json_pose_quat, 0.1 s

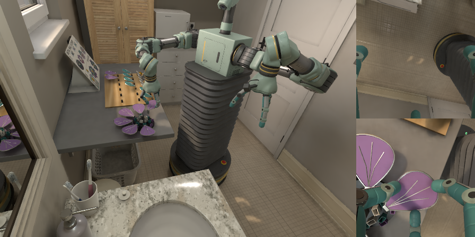R 490 -34 86, -17 -8 -98, -83 55 10, 52, tips 0 -33 146, 31 17 146, -31 17 146. L 373 478 275, 0 0 -100, 40 -91 0, 142, tips 0 82 147, 71 -41 147, -71 -41 147. Base. Camera 1003 750 645, -55 -60 -58, -78 62 9
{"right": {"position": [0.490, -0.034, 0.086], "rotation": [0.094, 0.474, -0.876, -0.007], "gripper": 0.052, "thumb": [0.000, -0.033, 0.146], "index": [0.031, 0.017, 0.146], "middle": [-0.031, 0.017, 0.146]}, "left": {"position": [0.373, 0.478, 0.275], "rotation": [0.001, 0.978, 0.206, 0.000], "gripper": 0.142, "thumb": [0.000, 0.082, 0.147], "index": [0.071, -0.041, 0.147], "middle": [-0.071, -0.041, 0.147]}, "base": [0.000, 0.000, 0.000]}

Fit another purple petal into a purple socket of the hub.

{"right": {"position": [0.490, -0.035, 0.084], "gripper": 0.038, "thumb": [0.000, -0.023, 0.143], "index": [0.016, 0.009, 0.141], "middle": [-0.016, 0.009, 0.141]}, "left": {"rotation": [0.000, 0.978, 0.206, 0.000]}}
